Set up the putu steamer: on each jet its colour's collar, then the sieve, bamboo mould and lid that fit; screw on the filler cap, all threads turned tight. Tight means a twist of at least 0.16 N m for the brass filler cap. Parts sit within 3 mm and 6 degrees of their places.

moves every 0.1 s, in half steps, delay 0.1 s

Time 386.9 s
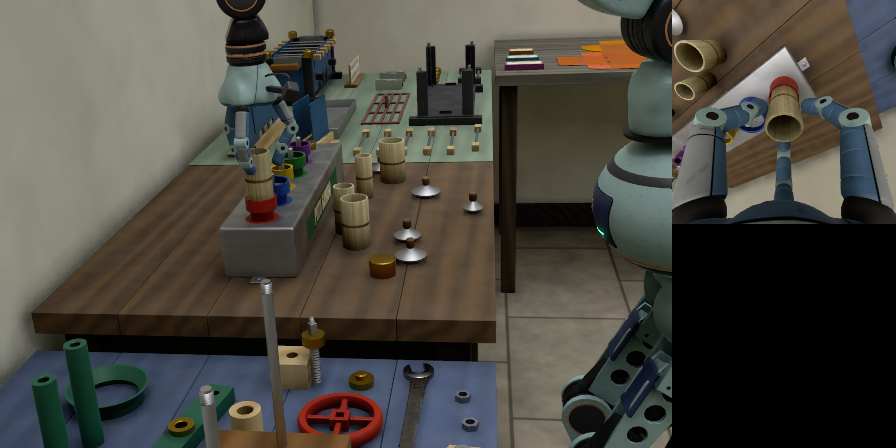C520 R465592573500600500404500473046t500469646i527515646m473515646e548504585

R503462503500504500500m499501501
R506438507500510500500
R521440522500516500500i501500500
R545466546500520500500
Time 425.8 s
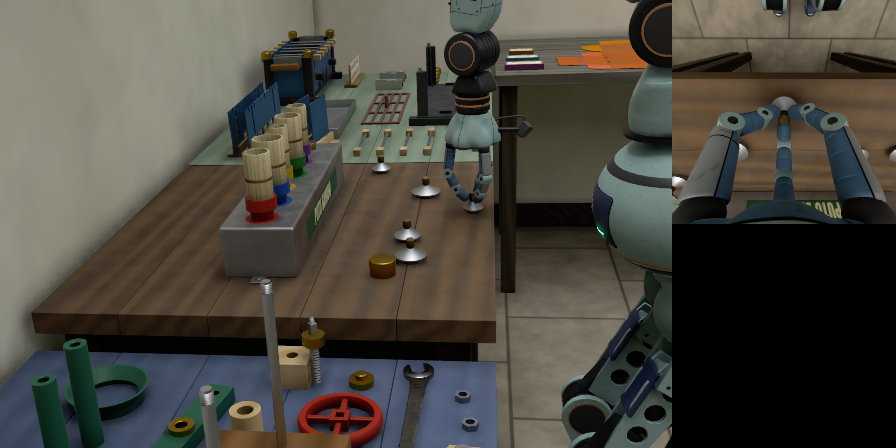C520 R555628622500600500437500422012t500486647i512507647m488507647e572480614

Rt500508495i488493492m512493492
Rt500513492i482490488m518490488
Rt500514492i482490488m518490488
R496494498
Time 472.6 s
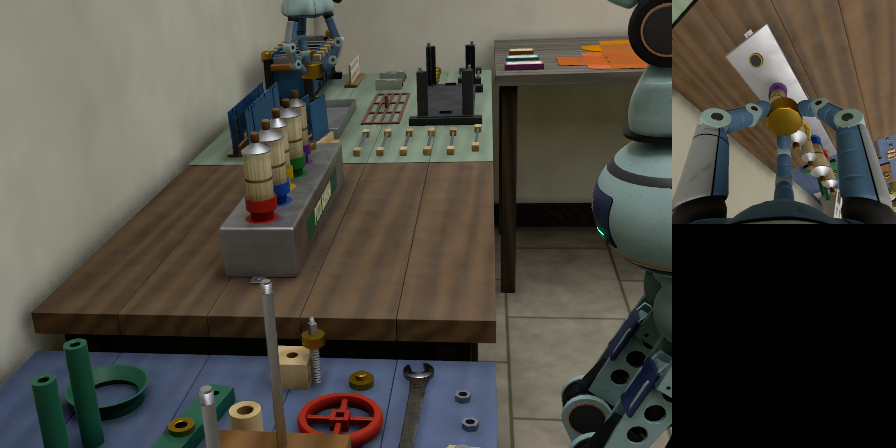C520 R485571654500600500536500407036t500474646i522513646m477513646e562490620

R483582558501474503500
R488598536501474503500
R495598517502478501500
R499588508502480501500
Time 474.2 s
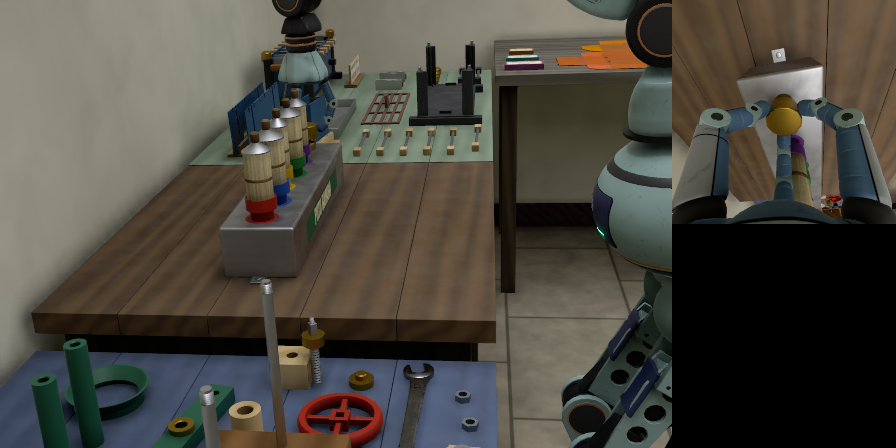C520 R481605669500600500568500427036t500474646i523512646m478513646e552510631

R498514499500476500500
R498512499500486500500
R500510500500494500500
R502506501
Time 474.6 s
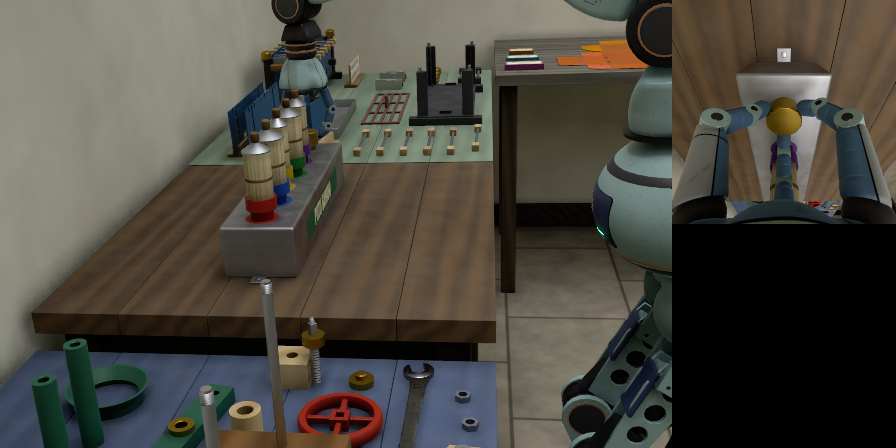C520 R480608669500600500578500437036t500474646i523512646m478513646e551512631

R500502500
R500502500
hold
R500502500500506500500t500512496i485492493m514491494
R500502500500534500500t500510497i487493494m512492495
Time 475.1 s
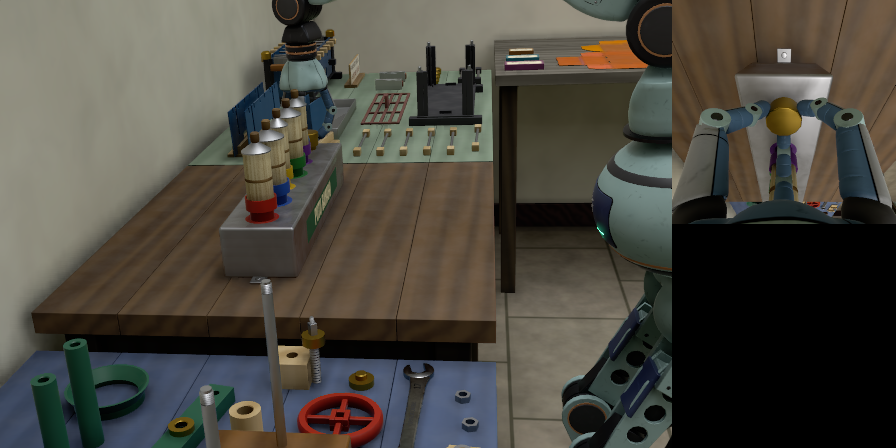C520 R480608669500600500578500437036t500474646i523512646m477513646e551512631

R500502500500566500500i488493494m511493495
R500502500500590500500t500509497i488494495m510493496
R500502500500604500500i489494495m510494496
R500502500500612500500t500508497m509494496
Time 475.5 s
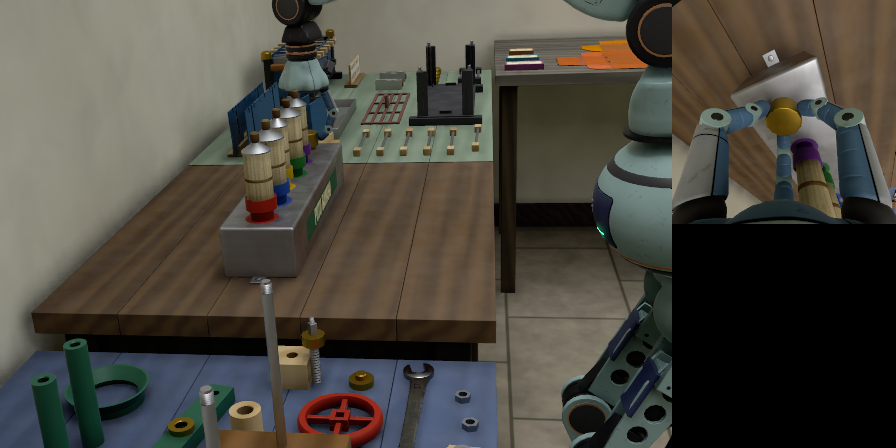C520 R480608669500600500536500407036t500474646i523512646m477513646e551512631

R500502500500612500500i490495496
R500502500500612500500
R500502500500610500500
R500502500500612500500
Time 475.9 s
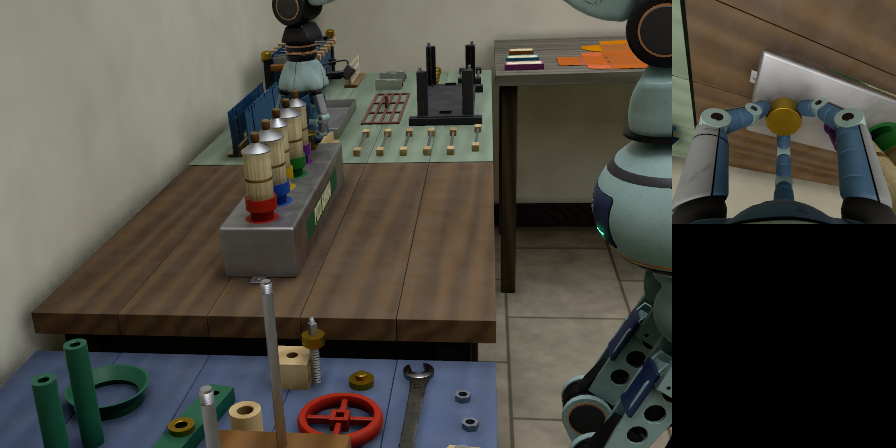C520 R480608669500600500455500411037t500474646i523512646m477513646e551512631

R500502500500612500500
R500502500500614500500
R500502500500612500500
R500502500500600500500
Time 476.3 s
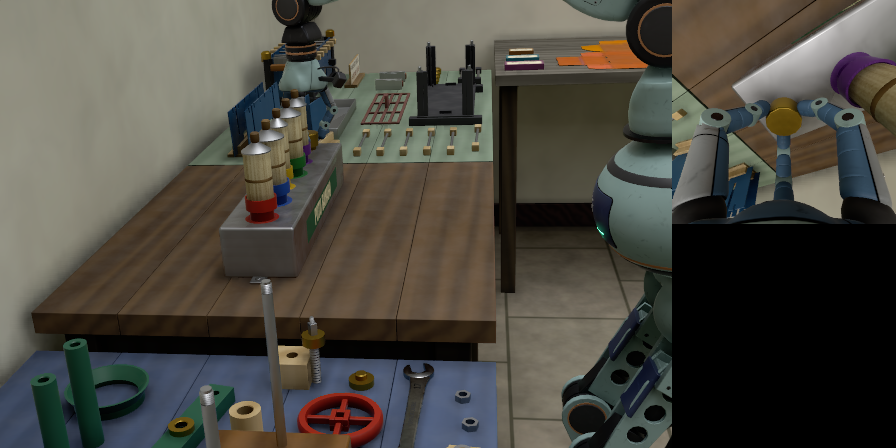C520 R480609669500600500404500473037t500474646i523512646m477513646e551512631

R500502500502580501500
R500502500502550501500
hold
hold
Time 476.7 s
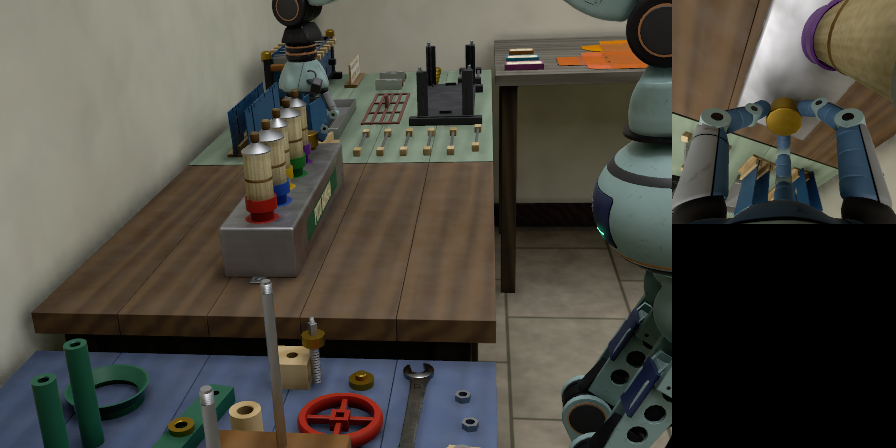C520 R480609669500600501402500522037t500474646i523512646m477513646e551512631

hold
Rt500504499i495497499m504497499
R501502503t500501500i499500500m501500500
Rt500498500i502501500m498501500
Rt500496500i503502500m496502500
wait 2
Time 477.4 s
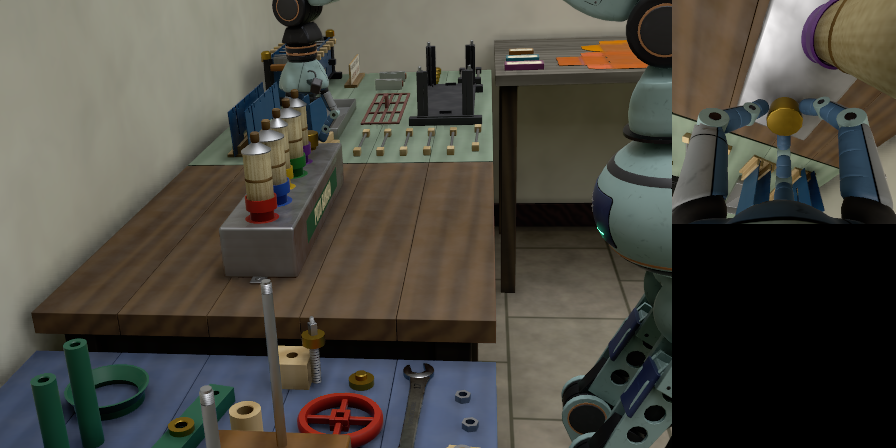C520 R481609669500600501402500522043t500471646i526514646m475514646e551512631

hold
Rt500499500
R500500500500482500500i501501500m499501500
R500500500498450499500t500499500
R500500500498420499500t500499500
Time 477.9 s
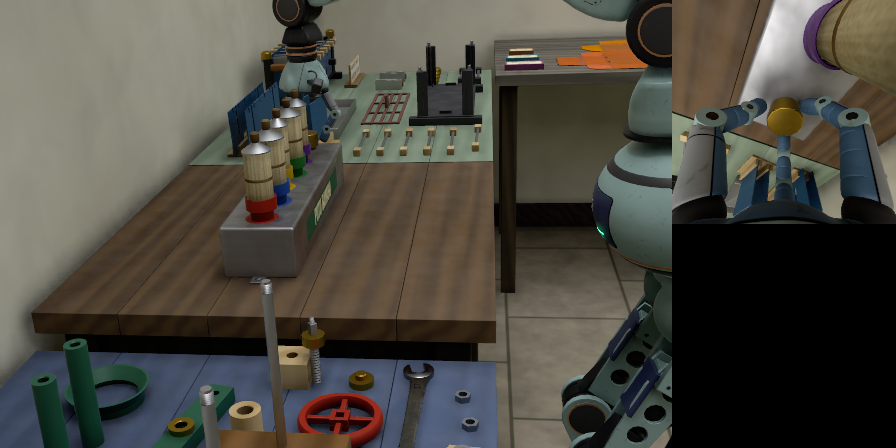C520 R481609669500600501401500517046t500469646i527515646m473515646e551512631

R499500502500402500500i501501500
R500500500500392500500
R500498500500388500500
R500498500500388500500
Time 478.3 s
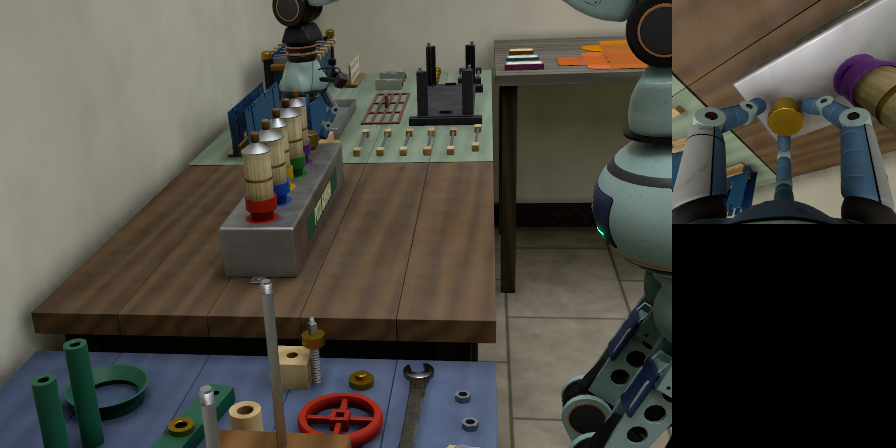C520 R481609669500600500413500451048t500468646i528516646m472516646e551513631

R500500500500388500500
R500500500500386500500
R500500500500388500500
R500500500500388500500
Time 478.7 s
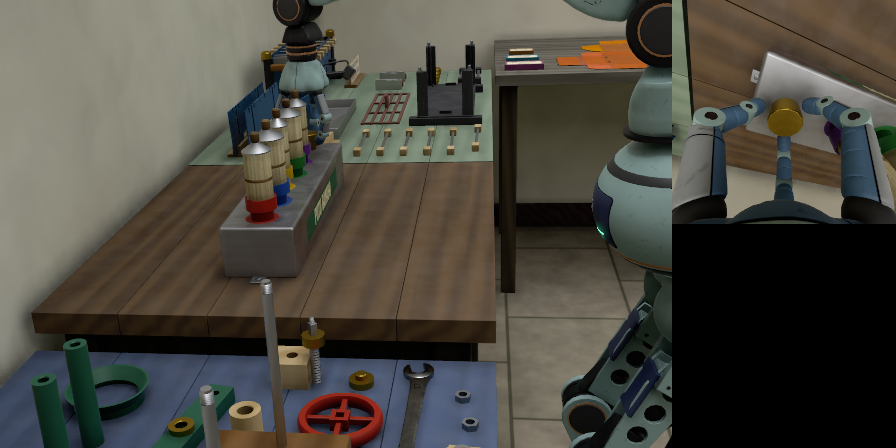C520 R480609669500600500478500402049t500468646i528516646m472516646e551512631

R500500500501388498500
R500500500501396498500
R500500500500408500500
R500500500500436500500
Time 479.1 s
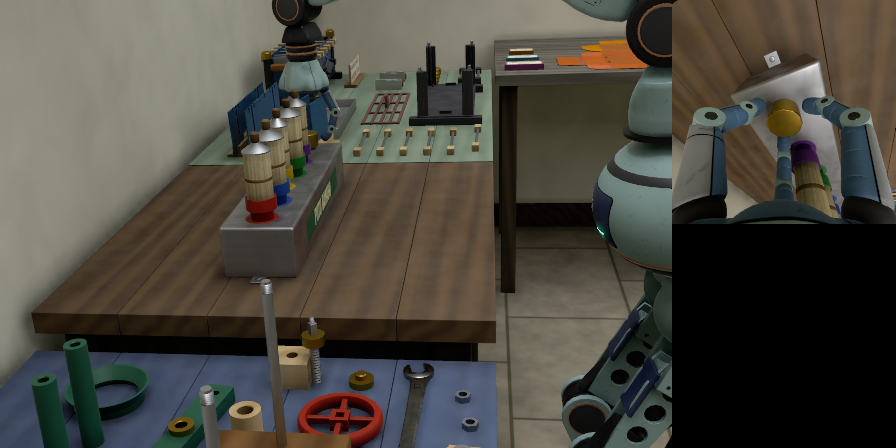C520 R481609669501600500557500418049t500468646i528516646m472516646e551513631

R500500500500470500500
hold
hold
Rt500505500i496498500m505497500
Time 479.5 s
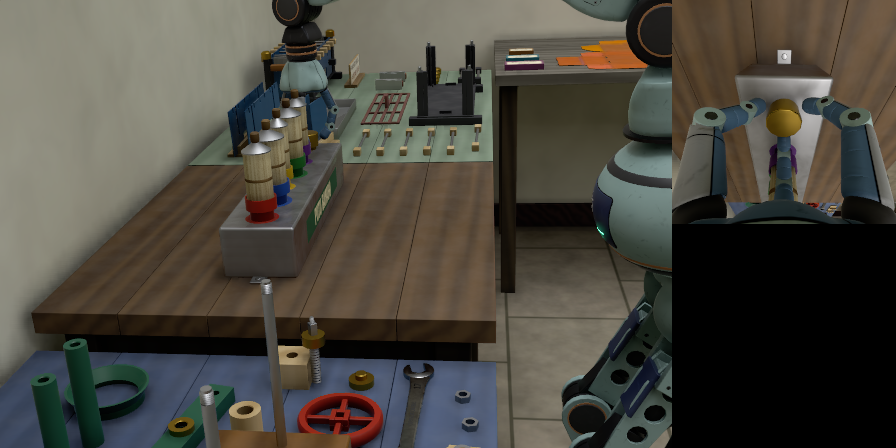C520 R480609669500600500579500438049t500468646i528516646m472516646e551513631

Rt500501500i499499500m502499500
Rt500504499i494497499m506497498
R499500497t500504500i496498500m501500500
Rm500500501
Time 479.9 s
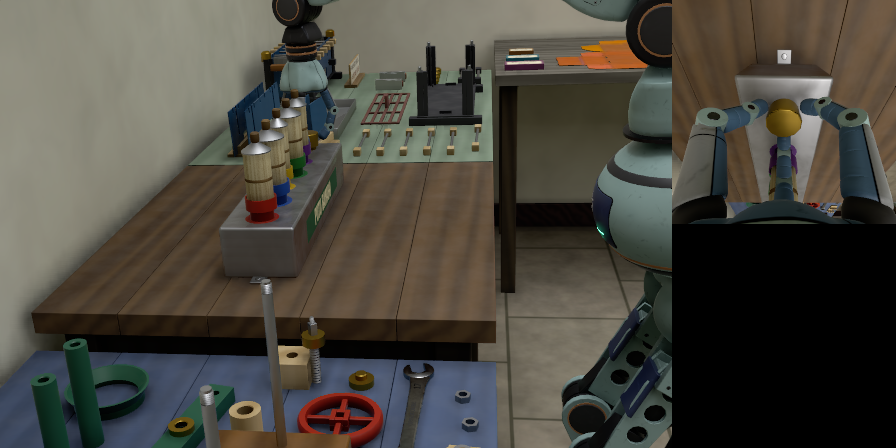C520 R480609669500600500578500438042t500471646i525514646m475514646e551513631

Rt500503501i501501501m499501501
R500500500t500501499i497498499m503498499
Rt500504498i493496497m508495497
R500500500500506500500t500507496i489493495m511493495
R500500500500534500500t500504498i493496497m506496497
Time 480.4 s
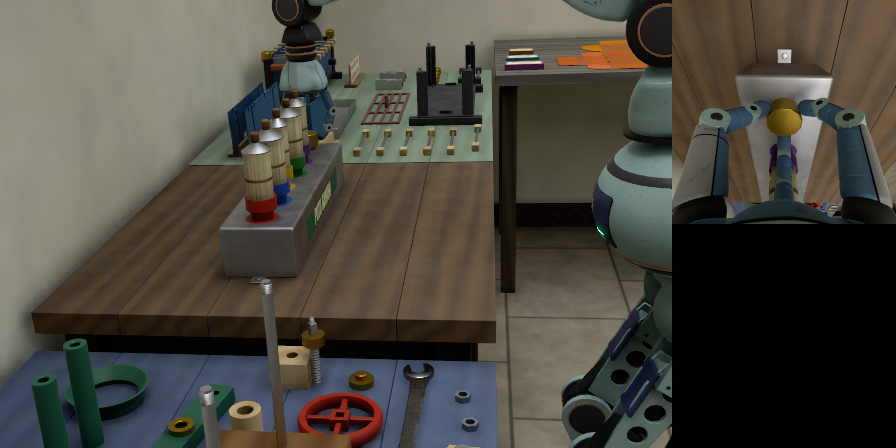C520 R480609669500600500578500438038t500473646i523513646m476514646e551513631

R501500498500566500500t500504499
R501500498499590502500t500505498i491496497m507496497
R500500500499606502500t500507498i490496497
R500500500500610500500i490496496m508495497
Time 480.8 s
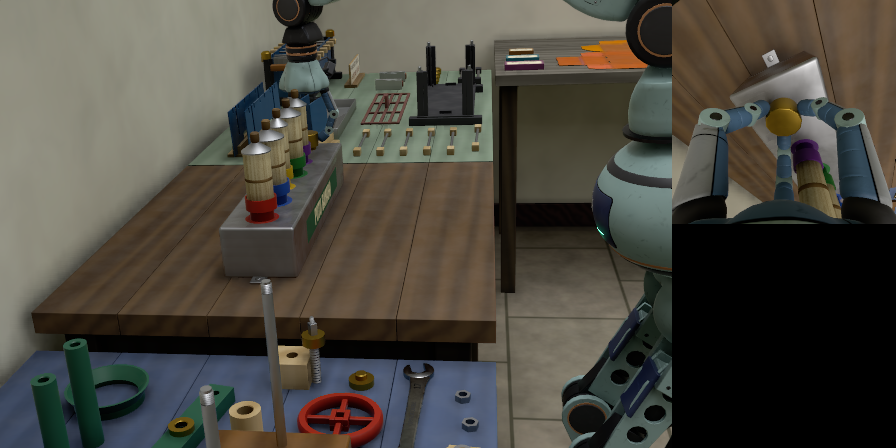C520 R481609669500600500536500407037t500473646i523512646m477513646e551512631

R500500500500610500500
R498500499500614500500
R500500500500614500500
R500500500500612500500
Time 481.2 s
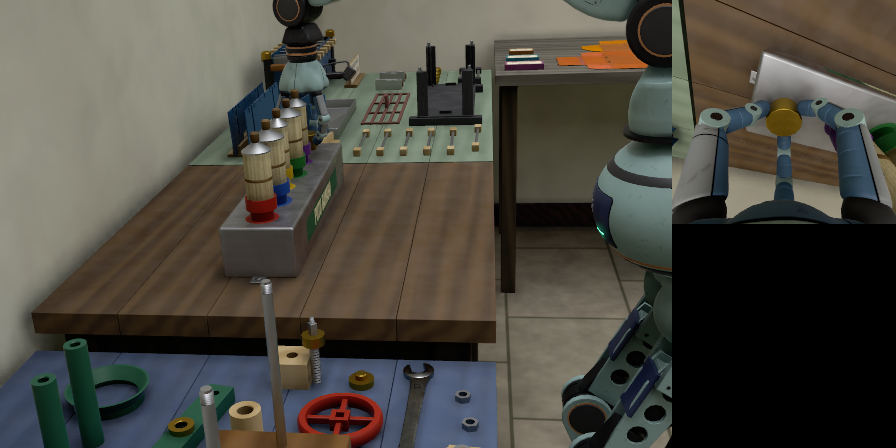C520 R480609669500600500455500411037t500474646i523512646m477513646e551512631

R500500500500612500500
R500500500500614500500
R500500500500612500500
R500500500500598500500
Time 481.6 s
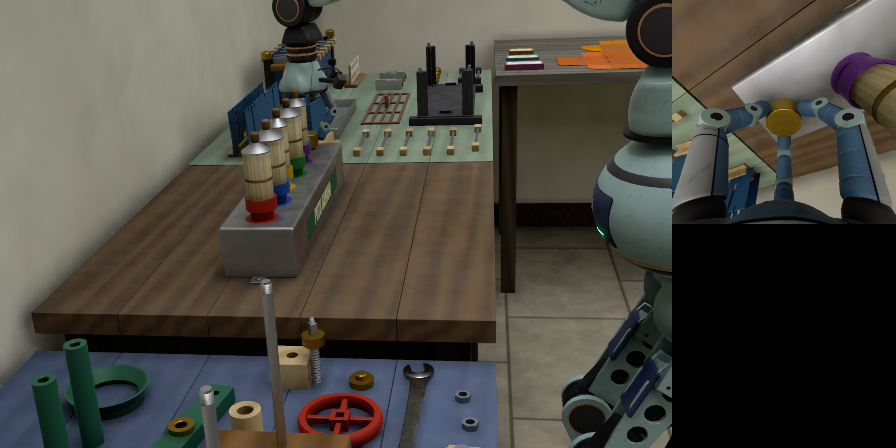C520 R480609669500600500404500473037t500474646i523513646m477514646e551512631

R500500500500582500500
R500500500500548500500
hold
hold
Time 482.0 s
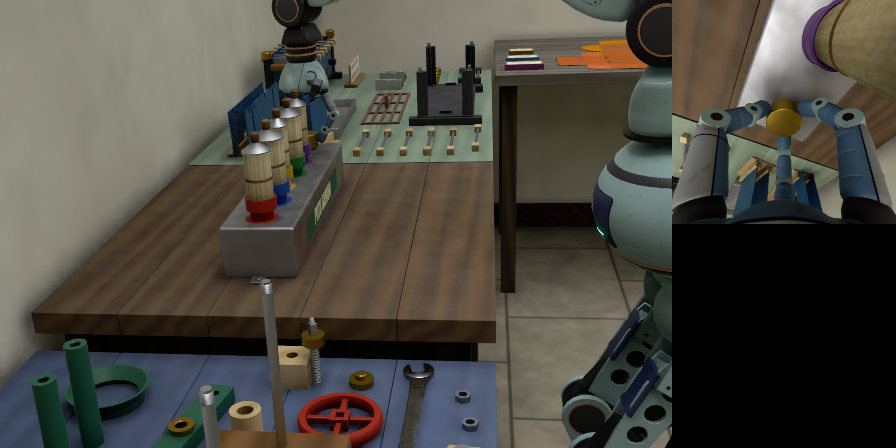C520 R480609669500600500402500521037t500474646i523513646m477514646e551513631

R500498500502500501500
hold
hold
hold
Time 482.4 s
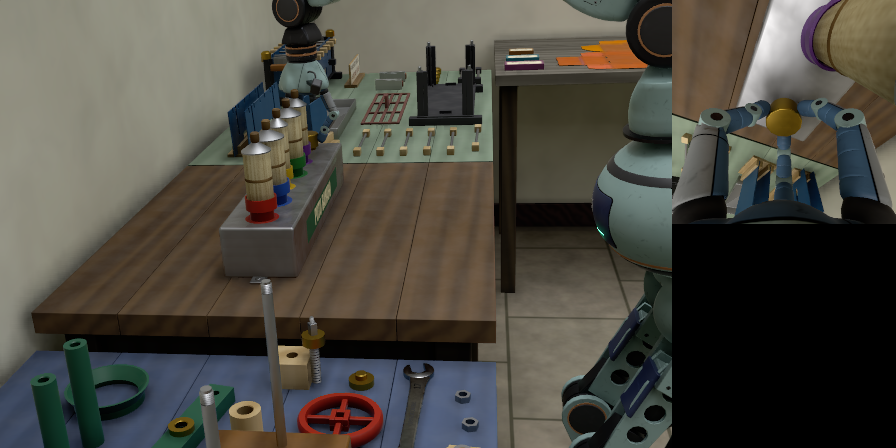C520 R480609669500600501402500521037t500474646i523513646m477514646e551512631

hold
hold
R502498501
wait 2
Rt500505498i492496497m506496498
Rt500502499i497499499m502499499
R501498503t500499500i501501500m499500500
Rt500497500i503502500m497502500
Rt500497500
Rm498501500
hold
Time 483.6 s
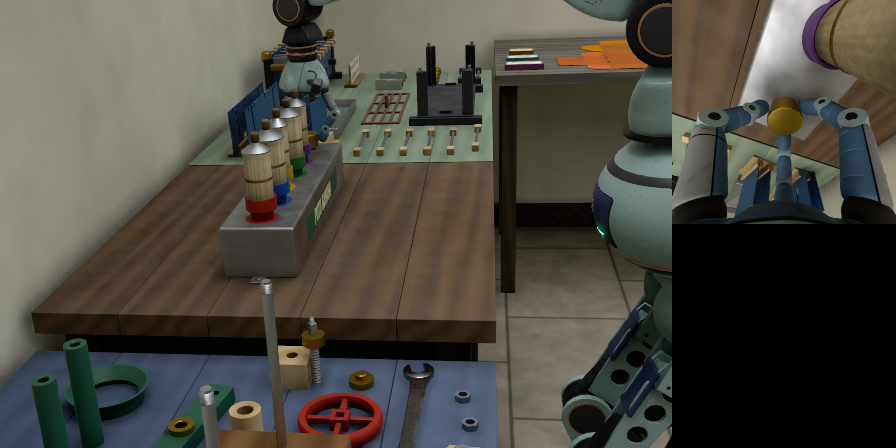C520 R481609669500600501402500522043t500471646i526515646m474515646e551512631

hold
R500500500498494499500
R500500500498466499500t500499500
R500500500500436500500t500498500i501501500m499500500
